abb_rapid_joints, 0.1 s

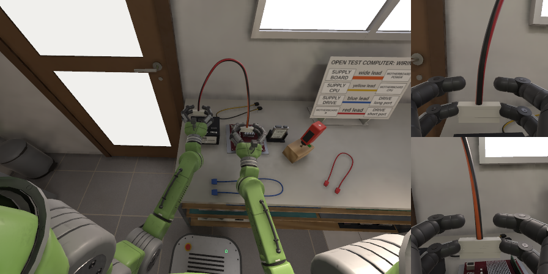R joints -18 -26 15 110 90 20 -13, 555 -126 1056, 99 0 12, 0 -100 0, 31, tips 18 -23 130, 18 23 130, -18 31 132, -18 -31 132. L joints -20 -15 24 90 89 24 -14, 635 85 1058, 99 1 12, 1 -100 0, 31, tips 18 23 131, 18 -24 130, -18 -32 132, -18 31 132. Torso joints 750. Base. Camera 104 6 1587, 58 5 -81, 9 -100 0
T_ROB_R: MoveAbsJ [-17.8,-26.1,14.9,110.4,90.4,20.5,-13.2], vmax, fine, tool0;
T_ROB_R: g_MoveTo 30.8;
T_ROB_R: Set_thumb [18.4,-23.5,130.2];
T_ROB_R: Set_index [18.4,23.3,130.4];
T_ROB_R: Set_middle [-18.4,31.3,131.9];
T_ROB_R: Set_ring [-18.4,-31.5,131.9];
T_ROB_L: MoveAbsJ [-20.3,-15.2,24.3,90.4,89.1,23.8,-14.1], vmax, fine, tool0;
T_ROB_L: g_MoveTo 30.9;
T_ROB_L: Set_thumb [18.4,23.3,130.9];
T_ROB_L: Set_index [18.4,-23.7,130.2];
T_ROB_L: Set_middle [-18.4,-31.6,132.2];
T_ROB_L: Set_ring [-18.4,31.3,131.8];
Set_torso [749.9];
Set_base [0.0,0.0,0.0];

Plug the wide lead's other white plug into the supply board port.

T_ROB_R: MoveAbsJ [-17.7,-26.0,14.9,110.3,90.5,20.4,-13.1], vmax, fine, tool0;
T_ROB_R: Set_index [18.4,23.6,130.3];
T_ROB_R: Set_middle [-18.4,-3.0,113.3];
T_ROB_R: Set_ring [-18.4,3.3,112.3];
T_ROB_L: MoveAbsJ [-20.3,-15.1,24.3,90.3,89.2,23.8,-14.1], vmax, fine, tool0;
T_ROB_L: g_MoveTo 31.0;
T_ROB_L: Set_thumb [18.4,23.6,131.3];
T_ROB_L: Set_index [18.4,-23.6,130.3];
T_ROB_L: Set_middle [-18.4,3.5,113.3];
T_ROB_L: Set_ring [-18.4,-3.5,113.2];
Set_base [0.9,-1.3,0.2];
